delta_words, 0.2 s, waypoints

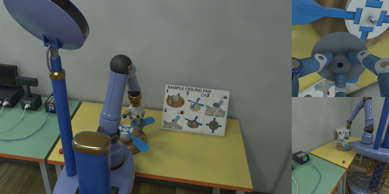R -8 1045 1344, 9 98 17, -23 -15 96, 25, tips 0 -20 146, 17 10 147, -18 11 146. Base. Camera 1210, 2 54 84, 100 -4 0

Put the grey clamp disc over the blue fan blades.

R left 39 down 7 near 5 tipnear 9 ccw 5 tipleft 4 close 14t500514494i483489490m516491492 B500500500
